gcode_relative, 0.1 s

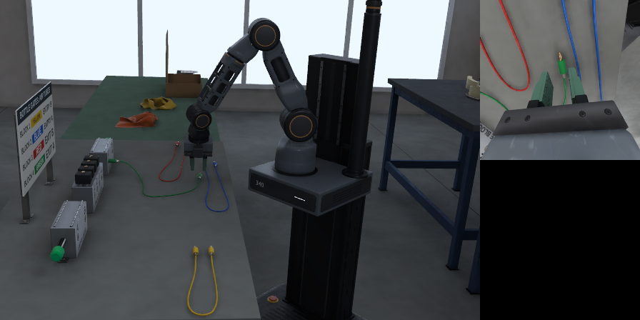R 281 -249 51, -15 -15 -98, -72 70 0, 30. Base. Camera 1536 1131 699, -69 -65 -32, -70 72 4

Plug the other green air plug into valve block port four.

G91 G1 X-0.6 Y0.0 Z0.0
